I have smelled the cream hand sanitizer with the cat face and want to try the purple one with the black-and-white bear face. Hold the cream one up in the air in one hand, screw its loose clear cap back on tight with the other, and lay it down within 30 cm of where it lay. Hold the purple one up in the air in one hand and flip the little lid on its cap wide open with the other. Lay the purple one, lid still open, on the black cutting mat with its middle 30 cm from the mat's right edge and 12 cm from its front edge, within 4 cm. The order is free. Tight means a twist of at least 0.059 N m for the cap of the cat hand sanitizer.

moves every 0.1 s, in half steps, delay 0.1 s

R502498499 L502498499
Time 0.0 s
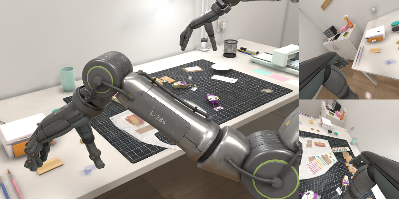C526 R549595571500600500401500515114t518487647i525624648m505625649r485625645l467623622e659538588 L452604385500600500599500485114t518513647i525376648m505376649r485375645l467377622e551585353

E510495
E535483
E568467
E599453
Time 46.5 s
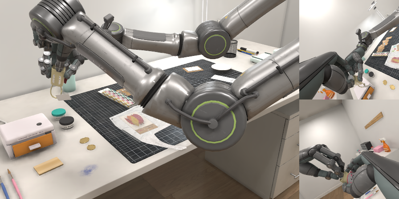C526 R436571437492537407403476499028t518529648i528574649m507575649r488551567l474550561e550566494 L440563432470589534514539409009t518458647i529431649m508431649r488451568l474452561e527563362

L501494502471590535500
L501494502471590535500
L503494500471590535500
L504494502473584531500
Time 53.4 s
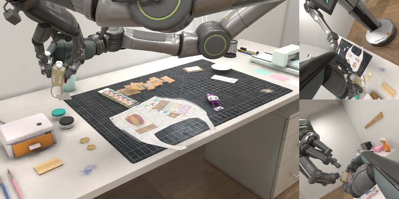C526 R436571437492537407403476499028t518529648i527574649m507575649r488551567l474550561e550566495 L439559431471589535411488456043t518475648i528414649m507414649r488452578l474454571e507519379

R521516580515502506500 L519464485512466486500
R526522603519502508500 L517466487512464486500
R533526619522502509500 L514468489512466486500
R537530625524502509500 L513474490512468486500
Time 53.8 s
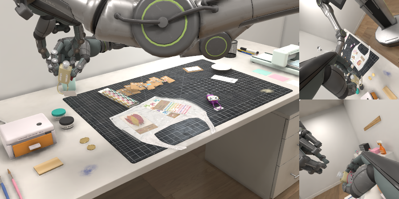C526 R438574449490543410404473498028t518529648i527574649m507575649r488551567l474550561e553569501 L442553428471589534421498439043t518475648i528414649m507414649r488452579l474454571e509527372

R542530624524500509500 L512476493512472489500
R546530623526500508500 L510482493508480491500
R551530622526500508500 L508486494505486496500
R554530620528498507500
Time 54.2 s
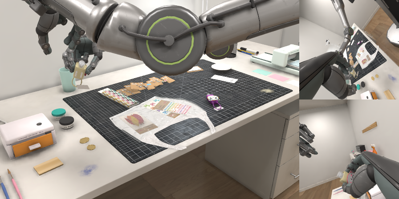C526 R444580470487555417405469495028t518529648i527574649m507575649r488551567l474550561e559572514 L443549427471589535432506427043t518475648i528414649m507414649r488452579l474454571e510532367

R558532619528498507500 L504496499502496499500
R561530617528496507500
R565530614526496505500
R566530613528494504500
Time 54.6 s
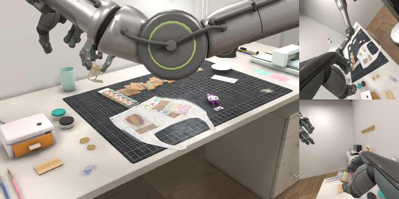C526 R453586490485567427407466489028t518529648i527574649m507575649r488551567l474550561e568575527 L443549426471589535435508425043t518475648i528414649m507414649r488452579l474454571e511533366

R569530611528494504500
R572532608528494504500
R576532606528492504500
R576532603530492503500
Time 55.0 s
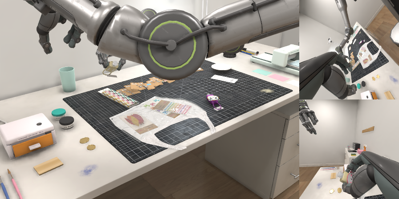C526 R463592509485577438408466481028t518529648i527574649m507575649r488551567l474550561e578576540 L443549426471589535435508425043t518475648i528414649m507414649r488452579l474454571e511533366

R580532602528490501500
R584532600530490500500
R585532599530488500500
R586532596530488500500
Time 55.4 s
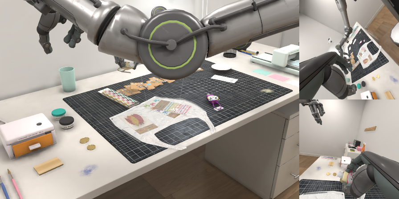C526 R476598527486586451409469471028t518529648i527574649m507575649r488551567l474550561e589575551 L443549427471589535435508425043t518475648i528414649m507414649r488452579l474454571e511533366

R589534593529486498500
R589532590529486498500
R592532588529484498500
R594534587528484497500
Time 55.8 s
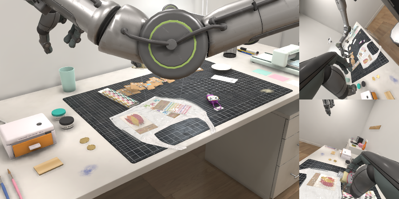C526 R491604544489593465412475460028t518529648i527574649m507575649r488551567l474550561e600572561 L444549427471589535435508425043t518475648i528414649m507414649r488452579l474454571e510533366

R596534586529484495500
R597536584529482495500
R599536580531480494500
R599538578530480493500
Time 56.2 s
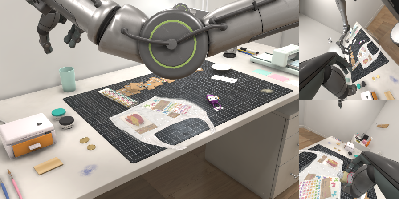C526 R506610559493598480416484449028t518529648i527574649m507575649r488551567l474550561e612569569 L444549427471589535435508425043t518475648i528414649m507414649r488452579l474454571e510533366

R599540570527480492500
R591546556522482493500
R580556539518484494500t500520495m500488495
R565568513514490495500
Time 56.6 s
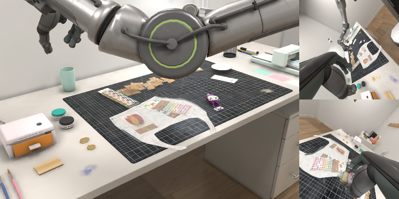C526 R522618572498600495422495438028t518529648i527574649m507575649r488551567l474550561e623565574 L444549427471589535435508425043t518475648i528414649m507414649r488452579l474454571e510533366

R554578494
R543584477
R540588470502498499500
R533584470
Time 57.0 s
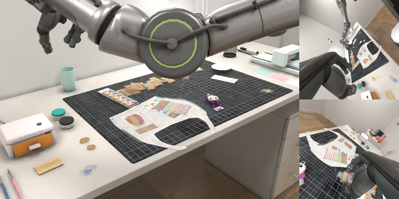C526 R532630574501600500425501434028t518529648i528574649m508575649r488551567l474550561e629569571 L443549427471589535435508425043t518475648i528414649m507414649r488452579l474454571e510533366

R527576472
R518560481
R513546487
R507528492
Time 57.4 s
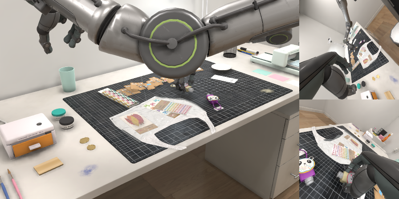C526 R536644569501600500425501434028t518529648i528574649m508575649r488551567l474550561e632576565 L444549426471589535435508425043t518475648i528414649m507414649r488452579l474454571e510533366

R504516495t500513497i500495499m499492497
Rt500503500i500499500m500498500
Rt500499500i500501500m500501500
hold
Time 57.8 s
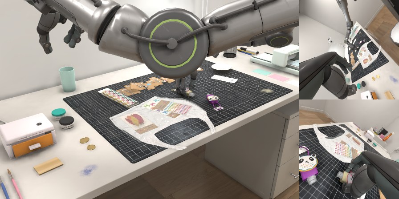C526 R537648569501600500425501434029t518528648i528574649m507576650r488551567l474550561e632578563 L443549427471589535435508425043t518475648i528414649m507414649r488452579l474454571e510533366

Rt500500499i500501500m500501500
Rt500500499i500501500m500501500
Rt500497500i500504500m500504500
Rt500493500i500510500m500511499r500500503l501498503
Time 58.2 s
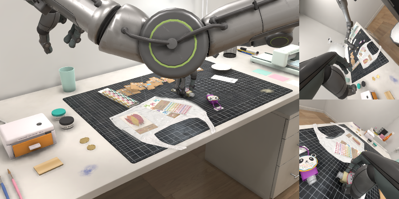C526 R537648569501600501425501434032t518526648i528576649m508577650r488551567l474550561e632578563 L444549427471589535435508425043t518475648i528414649m507414649r488452579l474454571e510533366

Rt500490500i500513500m500513499r500499505l500498503
Ri500513500m500512499r501496506l501498507
Rt500496500m500506500r500498507l500499504
Rt500500501r500500504
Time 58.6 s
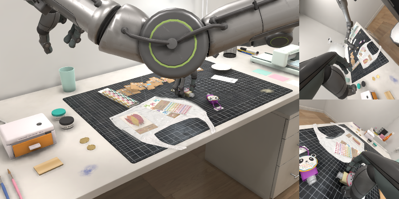C526 R537648569501600501425501434054t518518647i528589649m508590649r488549571l474548564e632578563 L444549427471589535435508425043t518475648i528414649m507414649r488452579l474454571e510533366

Rt500502500r500501504l500500502
Rt500502500
Rr500500502l501500502
Rr500499502l501500502
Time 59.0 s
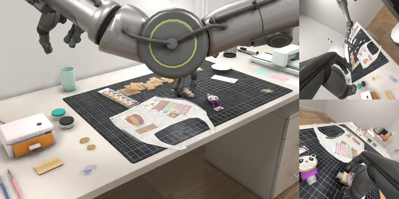C526 R537648569501600501425501434057t518518648i528592649m508593649r488549577l474547569e632578563 L444549427471589535435508425043t518475648i528414649m507414649r488452579l474454571e510533366

hold
hold
Rl500499501
hold
hold
R500498497
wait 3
R502486499t500499500i500501500m500501500
R502472499t500496500i500504500m500504500
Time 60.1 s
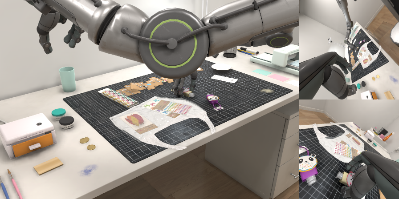C526 R537648569501600501425501434056t518518648i528592649m508593649r488548579l474546571e631578563 L443549427471589535435508425043t518475648i528414649m507414649r488452579l474454571e510533366

R505450496503502500500
R511434494503504500500
R523430487506508498500
R538438481510514497500
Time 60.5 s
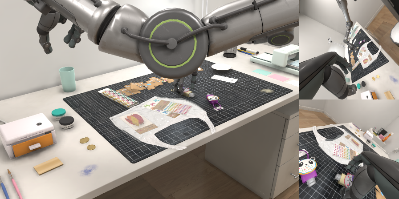C526 R537642568501600502425502434064t518515648i528596649m508596649r488548579l474546571e634576565 L443549427471589535435508425043t518475648i528414649m507414649r488452579l474454571e510533366

R555460470515522496500
R569478462519530498500
R574494456520534500500
R575500453519538505500
